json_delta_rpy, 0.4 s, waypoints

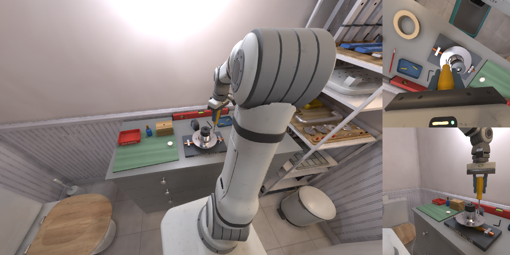R 466 -145 219, 0 0 -100, -46 89 0, 27. Base. Camera 2 127 664, 68 -20 -70, -28 -96 0

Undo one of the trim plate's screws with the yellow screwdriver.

{"arm": {"position": {"x": -0.5, "y": 0.4, "z": -20.4}, "rotation": {"roll": 0.0, "pitch": 0.1, "yaw": -35.7}, "grip": 0.00}, "base": {"forward": 0.1, "left": 0.0, "turn_left": 0.0}}
